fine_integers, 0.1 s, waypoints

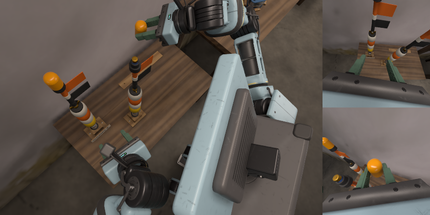R 568 -222 1207, 79 23 -57, 28 -96 1, 35. L 482 101 1127, 63 -31 -71, -44 -90 0, 60. Base. Camera 390 144 1698, 3 -33 -94, -89 -44 13
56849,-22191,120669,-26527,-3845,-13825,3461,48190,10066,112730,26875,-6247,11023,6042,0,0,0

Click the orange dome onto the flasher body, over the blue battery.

55054,-13612,124542,-25076,-6887,-12991,0,48274,10031,112611,26873,-6250,11014,6042,-7,9,-1
